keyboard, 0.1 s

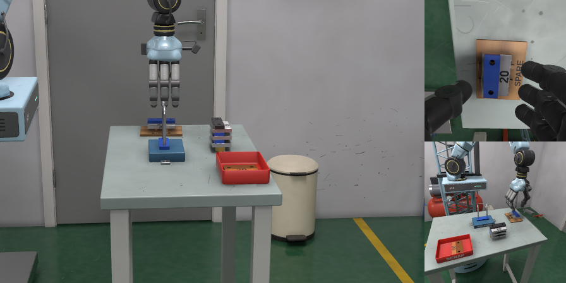R -131 428 1988, 0 100 0, 6 0 -100, 56, tips 0 -40 176, 30 39 178, 0 39 178, -30 38 178. Camera 533, 0 27 96, 100 -1 0

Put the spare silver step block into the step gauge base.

> a4 f12 s1 z3 thumb 0 -3 0 index 0 2 0 middle 0 2 0 ring 0 3 0
